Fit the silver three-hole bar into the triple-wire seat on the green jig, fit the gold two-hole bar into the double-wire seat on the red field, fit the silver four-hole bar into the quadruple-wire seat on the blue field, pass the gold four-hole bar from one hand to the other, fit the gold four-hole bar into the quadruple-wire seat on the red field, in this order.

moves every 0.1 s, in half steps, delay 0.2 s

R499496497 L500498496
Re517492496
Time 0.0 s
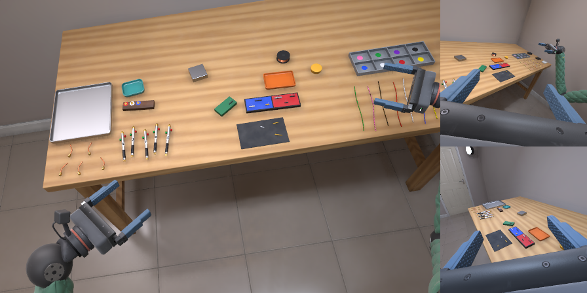C559 R595706419408507539537485592110e662806328 L432694332567514573574491433110e400756188

R502496497e545482488 L501496498
Re560474483
Re563470483
Re563466483
Re562464484
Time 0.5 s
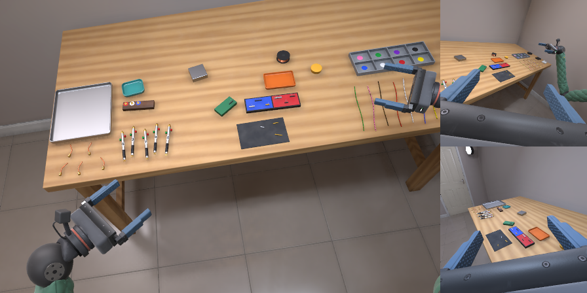C559 R595706419408507539537485592110e670803326 L432694332567514573574491433110e400756188

Re559464485
Re558460487
Re553460486
R499496497e552456488 L500498496
Re551456487
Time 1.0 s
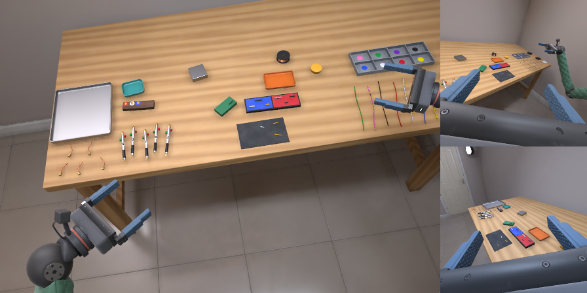C559 R595706419408507539537485592110e687793321 L432694332567514573574491433110e400756188

Re549454490
Re547454489
Re546452491
Re543450492
Re540450492
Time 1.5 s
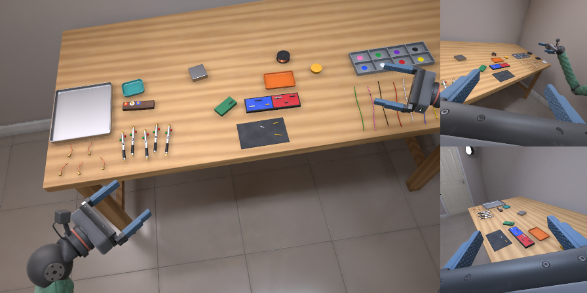C559 R595706419408507539537485592110e701781316 L432694332567514573574491433110e400756188

Re539448494
Re536450495
Re534450495
Re531450496
Re527452498
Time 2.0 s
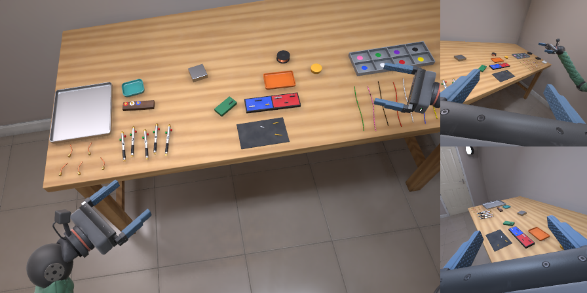C559 R595706419408507539537485592110e712768313 L432694332567514573574491433110e400756188

Re528450496
Re527448498
Re523450500
Re523454498
Re519452500
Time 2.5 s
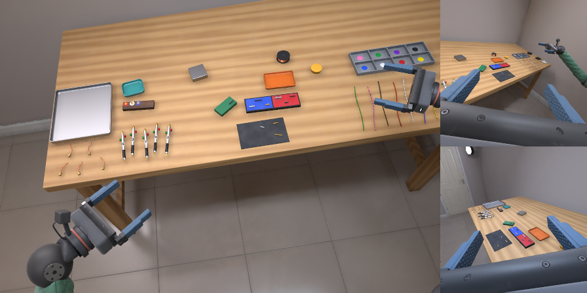C559 R595706419408507539537485592110e721755310 L432694332567514573574491433110e401756188

Re518452502
hold
hold
hold
R499496497499500502500
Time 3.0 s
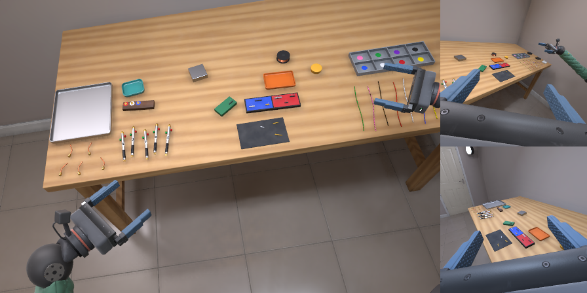C559 R595706419408507539537485592110e725744309 L432694332567514573574491433110e401756188

R490498496496502510500e486524510
R476500497493502519500e476548516
R462500500490504531500
R450502501485506543500
R439506504483510550500
R433506505482514555500
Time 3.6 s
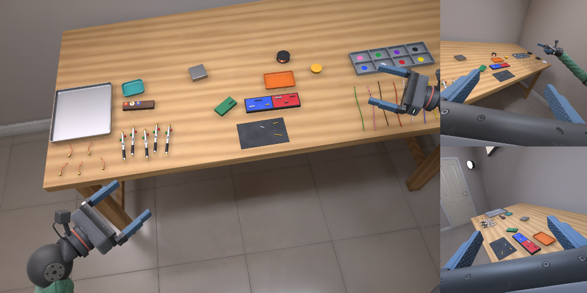C559 R590707419409496540540496591110e722752310 L432694332567514573574491433110e400756188

R437506506484518549500
R442508506482522540500e475502548
R446508506480522532500e485468561
R448512508479522527500e485448576
R450512509475522522500e485430588
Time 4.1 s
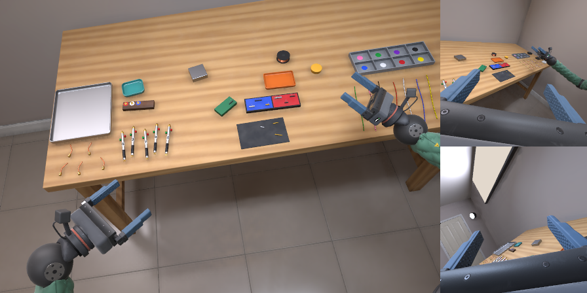C559 R573710421425465556547531583110e712764319 L432694332567514573574491433110e400756188

R450514511469524516500
R446516511462524512500
R446518511457522508500
R448520512452518505500
R451520510448516503460
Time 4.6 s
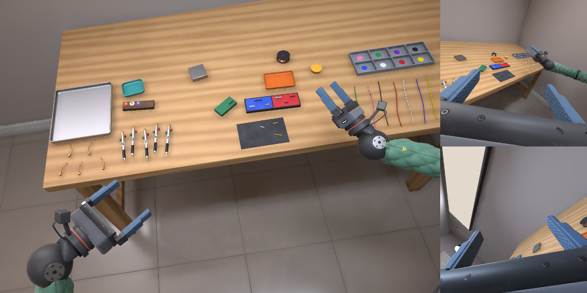C559 R558715425446471579554561559110e707745342 L432694332567514573574491433110e400756188

R454520509447514502460 L500496496
R457518508447512502460
R460518508447510502460
R461518506446508504460
R464518505445506505460e441378538
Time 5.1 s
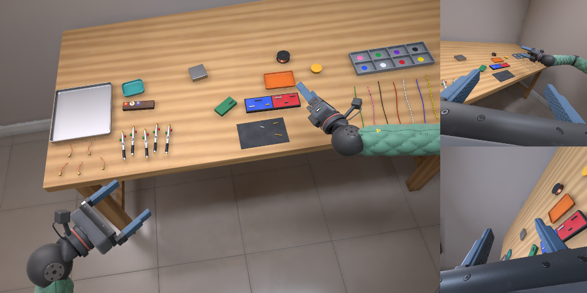C559 R545722429459511591556581516070e693712366 L432694332567514573574491433110e400756188

R462516504444506507479e440388531
R462518504443508509500e438396527
R462516504444508510500e440414524
R461516506444510510500e438420523
R460516508443512512500e432424521
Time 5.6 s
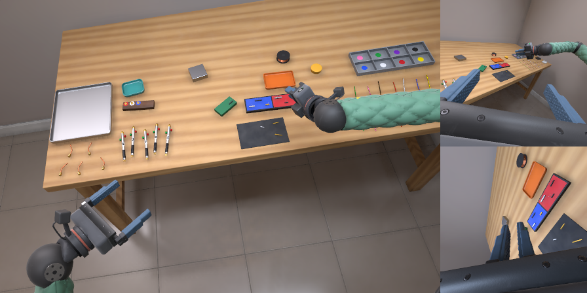C559 R534728431463553576551580469013e679683375 L432694332567514573574491433110e400756188

R459518509446516511500e427436523
R457518513445520508500e417440526
R459524517447524502500
R457526523448528496500
R458530526449532487500
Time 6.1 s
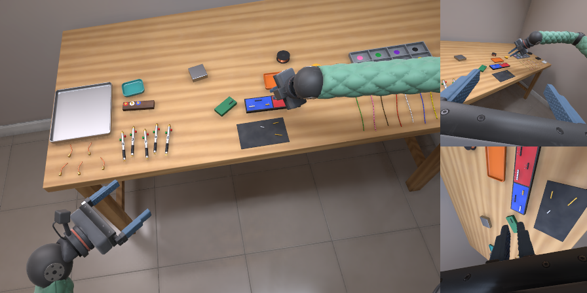C559 R522734435465582545536556426013e663665381 L432694332567514573574491433110e400756188

R462534526453532477500
R462542530458526473500
R460552534462520474500
R467562526477512483500
R477564518493504493500
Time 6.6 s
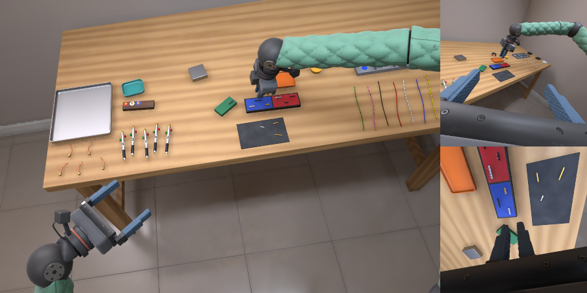C559 R511744443487599510515512402013e631654388 L432694332567514573574491433110e400756188

R495552508
R500534500502500501500 L503494495
R502516497
hold
hold
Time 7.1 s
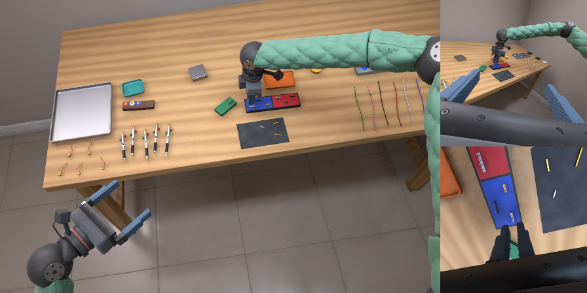C559 R506760448495600499510500401013e614659392 L432694332567514573574491433110e400756187

R501496498 L499498497
hold
hold
R502494497
R503490495
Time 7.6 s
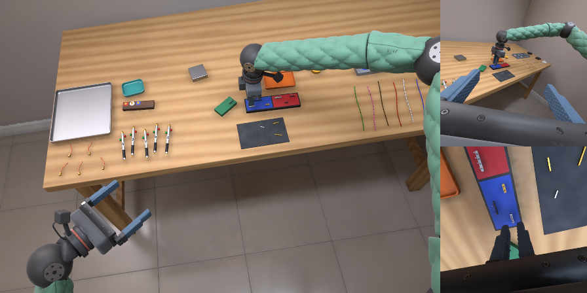C559 R505761448495600500510500401013e614660392 L432694332567514573574491433110e400756187

hold
hold
hold
R498508499
R496520500
